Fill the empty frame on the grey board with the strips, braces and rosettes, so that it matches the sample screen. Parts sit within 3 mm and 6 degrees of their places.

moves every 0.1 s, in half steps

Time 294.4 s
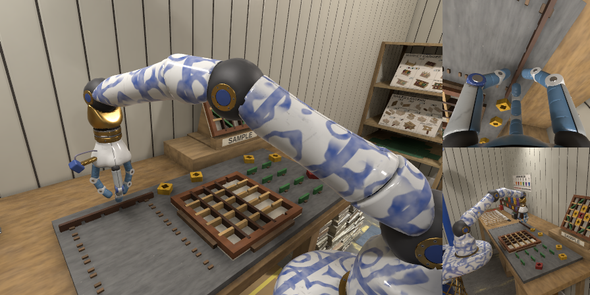C523 R433593389501600500444501583024t500480647i517510646m483510647e504520352

R470522498501480502500
R487520498501486502500
R496512499501492502500
R500504500
R500502500
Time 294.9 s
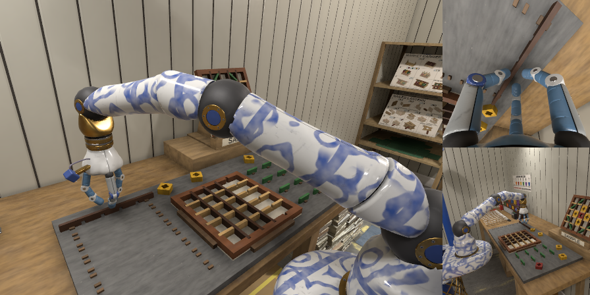C523 R429597389500600500434500575024t500480647i517510646m483510647e502526353

hold
hold
hold
R502504499
R502512499503502501500
R500516500
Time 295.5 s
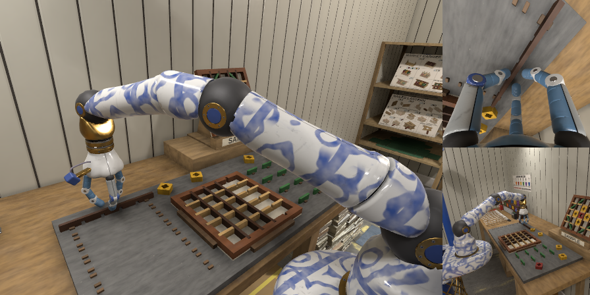C523 R429599389499600501435499576024t500480647i517510646m483510647e502525353

R500516500t500503500i498498500m502499500
R501514502t500505500i496497500m504497500
R501508502t500505500
R500504500t500505500i496498500m504497500
Rt500505500i496498500m505498500
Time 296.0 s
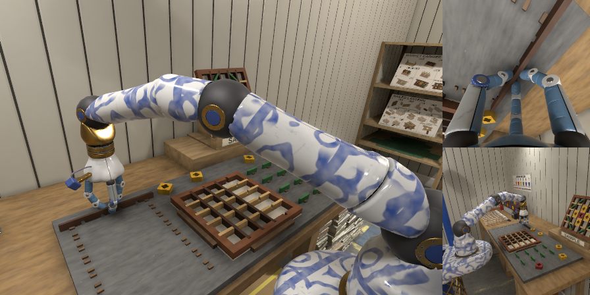C523 R429602389499600501435499576014t500485647i513508647m486508647e501526353

Rt500501500i496498500m505498500
Ri500499500m505497500
Rm505496499
Rm505496499
Rt500501499i501500500m506496499
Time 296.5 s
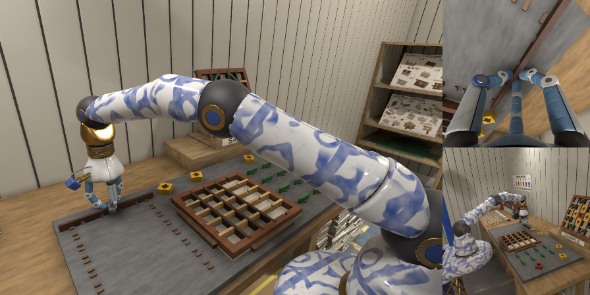C523 R429602389499600501435499576010t500484648i512507647m492506647e501526353

R502496499t500507497i494497497m506496496
R502482499t500516492i483491490m515490489
R503468501t500524486i474485481m523484479
R510458503500504500500t500525485i475485480m523483479
R520456503497510499500
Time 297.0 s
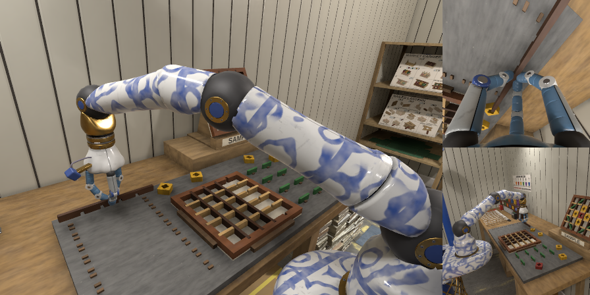C523 R431595389499600501437499577002t500487646i507505644m496505645e503523352

R541462509497520499500t500523486m524483478
R562472512498530501500
R577480513498534501500
R582486515497536499500
R583492517497538499500
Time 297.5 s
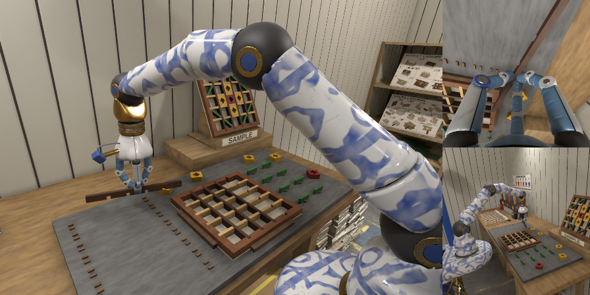C523 R447589392499600500459500591002t500487646i507505644m496505645e514505351

R583496517497538499500
R586496516497538499500
R584498515497538499500
R583498517499536496500
R583498517497536497500
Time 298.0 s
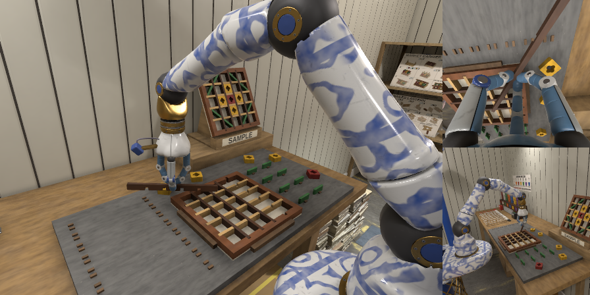C523 R472589398498600498497502600002t500487646i507505644m496505645e526493349

R584498517497538499500
R584500517497538499500
R584500515497536499500
R582498515497536499500e530480489
R584498517497538499500
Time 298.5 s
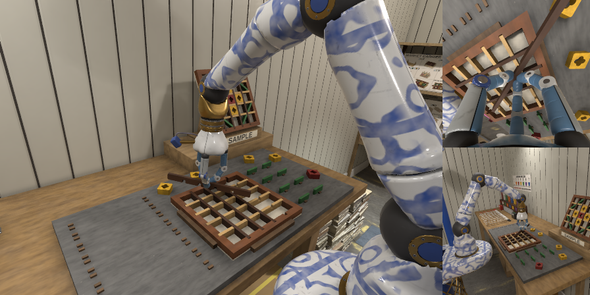C523 R495589402497600497533504594002t500487646i507505644m496505645e537486347

R582500515499538498500
R583502517499536498500
R583504517497536499500
R579506514497536499500
R573510514497534499500
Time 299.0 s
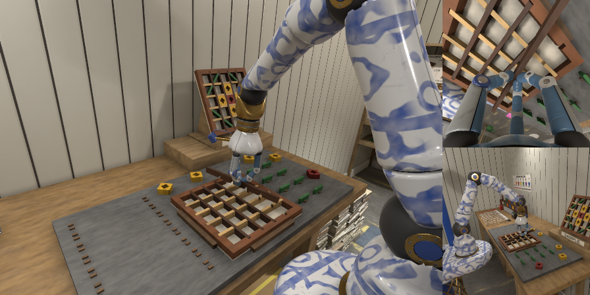C523 R516590406496600496561506579002t500487646i507505644m496505645e545482347

R560516513497528499500
R544520510499522498500
R525520504500516500500
R509518501500510500500
hold
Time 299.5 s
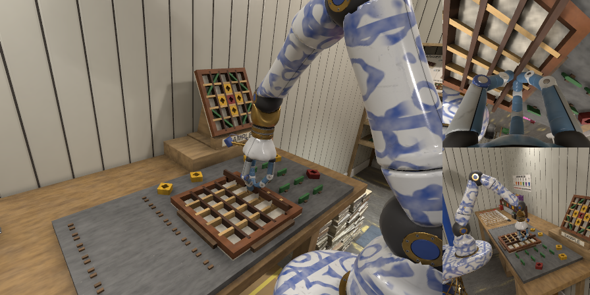C523 R526595409495600496575507566002t500487646i507505644m496505645e546483349

R500502500
hold
hold
hold
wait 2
R500506500497506499500
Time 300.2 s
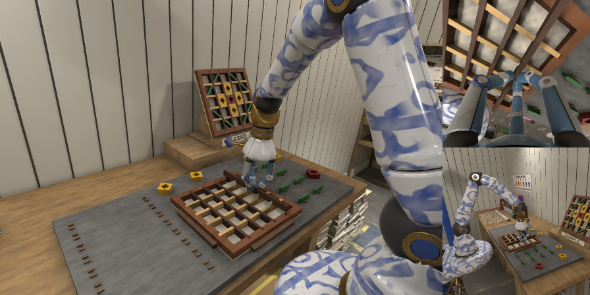C523 R526595409495600496575506566002t500487646i507505644m496505645e546483349

R502514499495508498500
R502512499
R500506500500502500500
R502502499
R503502501m523483479
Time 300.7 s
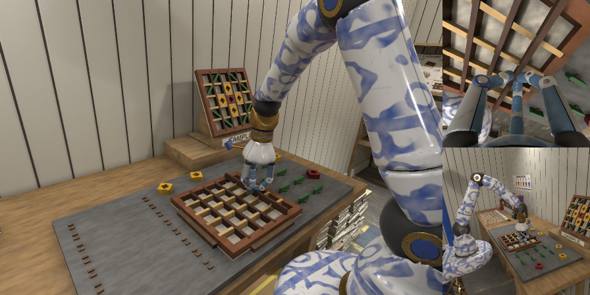C523 R526598408496600494578507562002t500487646i507505644m496505645e544484351

R503502503
R503502503
R503504501501500497500
R499504498504500494500
hold
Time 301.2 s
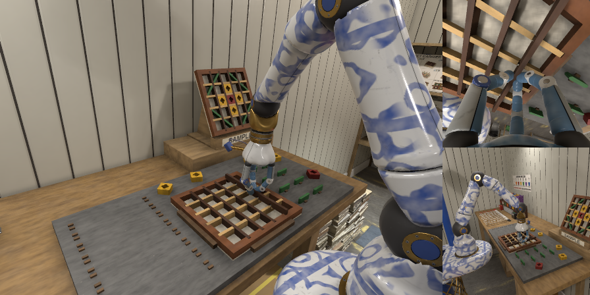C523 R527598409498600496578504562002t500487646i507505644m496505645e544484351

R497502499
hold
hold
hold
Rt500512494i488492492m513491491
Rt500499500i499500500m501500500
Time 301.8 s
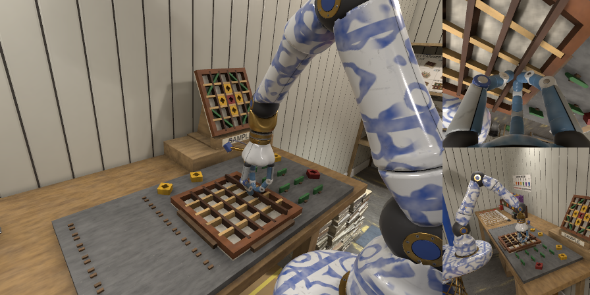C523 R526599409498600496578504562003t500487646i507505644m496505645e543484350

Ri501500500m499500500
Rt500499500i501501500m499501500
Rt500499499i501501499m498501499
Rt500498499i502501499m498501499
Rt500493500i506503501m489504500
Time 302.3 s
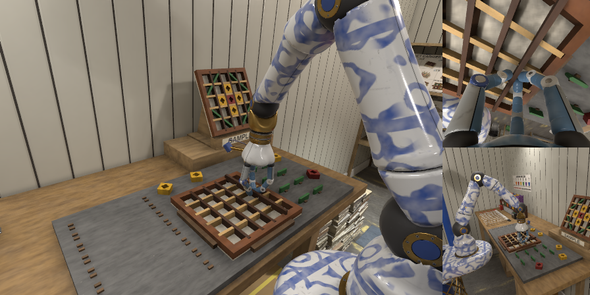C523 R526599409498600496578504562008t500484646i509507645m494507646e543484350

Ri507503501m486504500
Rt500496500i507503502m490503501
Rt500501500
R500492500m499500501
R502478499t500501500
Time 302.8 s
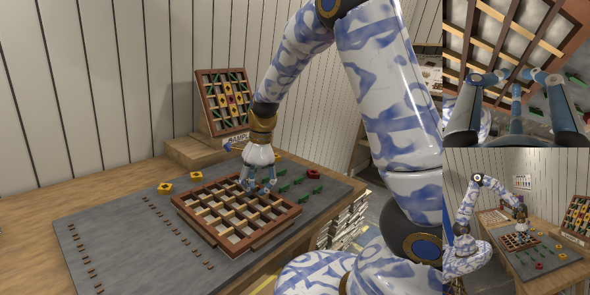C523 R526598409498600496578504562025t500479646i517510646m482511646e544484350

R506472500502492499500t500501500i499499500
R516474503502478499500i501500500m501499500
R524480502500468500500
R528486501500466500500i501500500
R530492500500464500500
